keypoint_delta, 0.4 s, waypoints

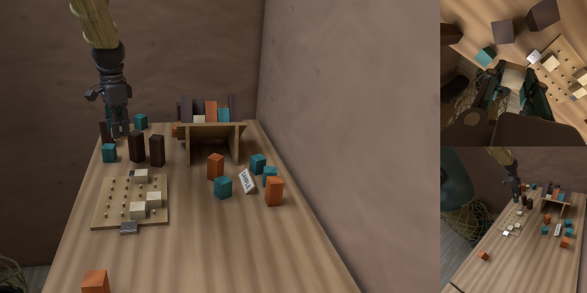R -295 442 939, 0 100 2, 54 1 -84, 37. Base. Camera 591, 1 47 88, 100 -3 0

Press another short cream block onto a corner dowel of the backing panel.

R495531436519501498478500501 B500500500
